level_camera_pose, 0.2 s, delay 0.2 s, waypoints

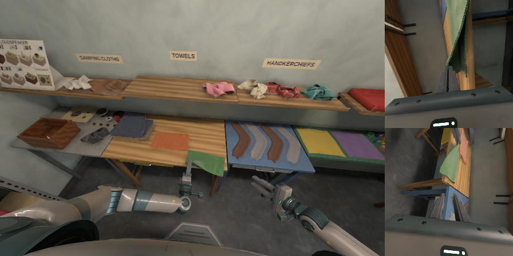R 343 721 260, -43 51 75, 6 -81 59, 29. L -16 768 399, 12 14 98, -3 99 -14, 3. Base. Camera 1607, 0 74 67, 100 0 0
R586680315457551575506419559029 L496692350512514598497599486003 B500500500

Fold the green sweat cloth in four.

L495686365520523595495597478000
